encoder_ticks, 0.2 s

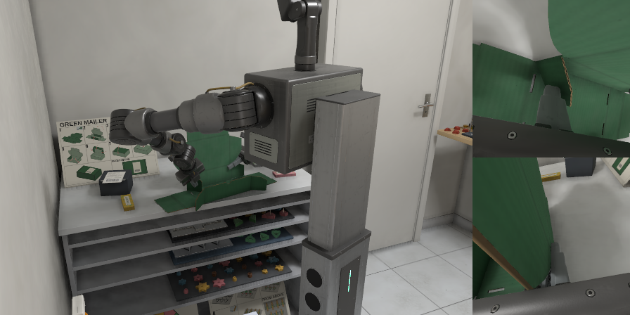R joints 72 38 -123 83 12 28 -115, 553 -118 68, 14 90 -40, 99 -15 1, 3. L joints 78 31 -115 105 -23 -28 -35, 534 89 49, 39 -45 -80, -12 -89 44, 0. Torso joints 836. Base. Camera -750 969 728, 71 -62 -34, -66 -75 -1
2871,2475,649,2987,2185,2364,736,3,2933,2402,738,3244,1784,1734,1649,0,836,0,0,2048

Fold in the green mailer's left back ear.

2859,2466,648,2969,2183,2361,739,0,2927,2339,747,3193,1763,1718,1672,0,836,0,0,2048
